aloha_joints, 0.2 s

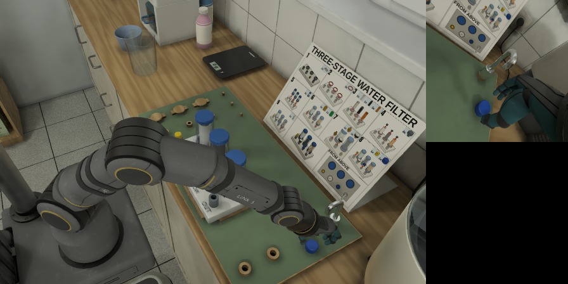R joints 45 36 17 97 -9 12 -6, 533 -244 58, 0 0 -100, 94 -34 0, 43, tips 13 11 105, 18 67 105, 3 67 105. Torso joints 572. Base. Camera 133 -490 822, 32 61 -72, 89 -46 -1
[0.782, 0.628, 0.305, 1.698, -0.152, 0.210, -0.103, 0.54, 0.013, 0.011, 0.105, 0.018, 0.067, 0.105, 0.003, 0.067, 0.105, 0.572, 0.000, 0.000, 0.000]

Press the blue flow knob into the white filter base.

[0.780, 0.631, 0.302, 1.700, -0.153, 0.204, -0.102, 0.54, 0.013, 0.011, 0.105, 0.018, 0.067, 0.105, 0.003, 0.067, 0.105, 0.572, 0.000, 0.000, 0.000]
